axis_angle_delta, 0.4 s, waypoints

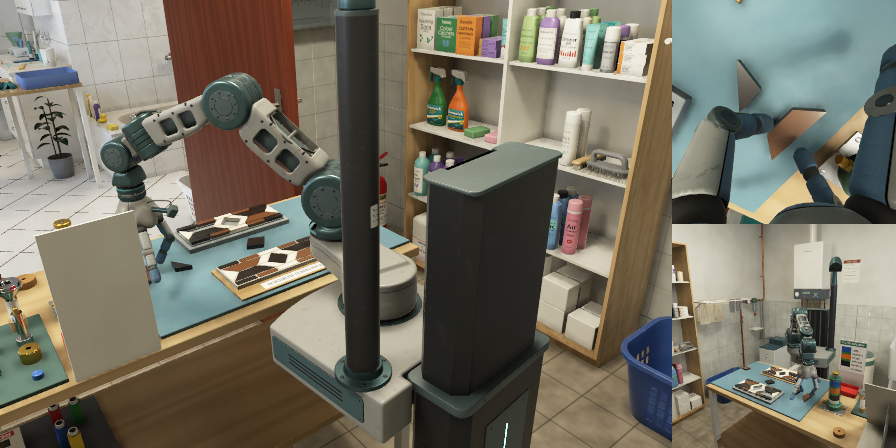R 603 215 899, 0 -1 -100, 25 97 -1, 41, tips 0 -30 158, 124 0 138, 0 30 158, -124 0 138. Base. Camera -562 653 1510, 68 -60 -42, -67 -74 -3

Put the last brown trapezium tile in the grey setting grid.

position: -0.3 0.5 -0.7; rotation: 0.25 0.07 0.97 2.0; gripper: 4.1; thumb: 0.0 0.0 0.0; index: -0.1 0.0 0.0; middle: 0.0 0.0 0.0; ring: 0.0 0.0 0.0
base: 0.0 0.0 0.0
